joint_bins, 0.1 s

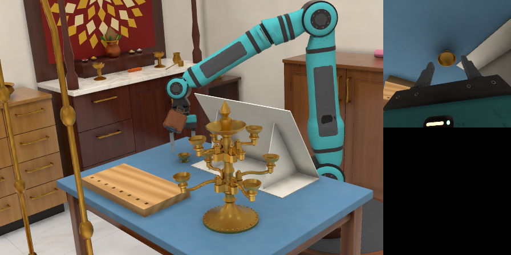R joints 21 -2 121 13 63 -102, 568 -144 53, 5 20 -98, -97 26 0, 66. Base. Camera 1002 1486 642, -27 -92 -29, -95 30 -7

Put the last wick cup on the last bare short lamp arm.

128 129 129 128 127 128 152 128 128 128
